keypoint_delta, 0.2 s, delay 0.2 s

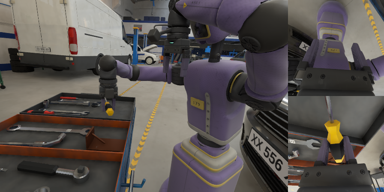R -132 228 538, 1 100 0, 93 0 36, 29. L 99 50 446, 3 100 2, -53 0 85, 68. Camera 970, 2 30 95, 100 -7 0

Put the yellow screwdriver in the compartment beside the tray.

R505499479530500505471501495 L500500500
